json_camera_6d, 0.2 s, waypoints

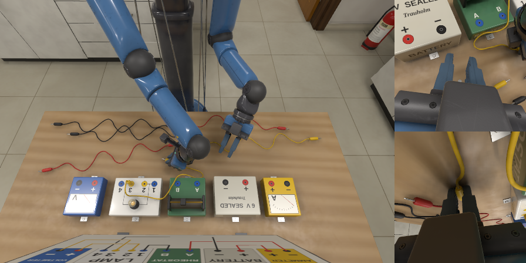R -105 113 805, -48 29 83, -29 84 -46, 12. L 102 70 723, -36 89 29, -87 -44 24, 23. Base. Camera 1577, 0 -48 -88
{"right": {"position": [-0.105, 0.113, 0.805], "rotation": [0.828, 0.460, 0.320, -0.286, 0.838, -0.464], "gripper": 0.012}, "left": {"position": [0.102, 0.070, 0.723], "rotation": [-0.342, 0.164, -0.925, -0.867, -0.436, 0.243], "gripper": 0.023}, "base": [0.000, 0.000, 0.000]}

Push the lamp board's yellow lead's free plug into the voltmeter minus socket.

{"right": {"position": [-0.124, 0.093, 0.769], "rotation": [0.853, 0.480, 0.207, -0.332, 0.803, -0.495], "gripper": 0.000}, "left": {"position": [0.082, 0.054, 0.723], "rotation": [-0.558, 0.222, -0.799, -0.772, -0.491, 0.403], "gripper": 0.023}, "base": [0.001, 0.000, 0.000]}
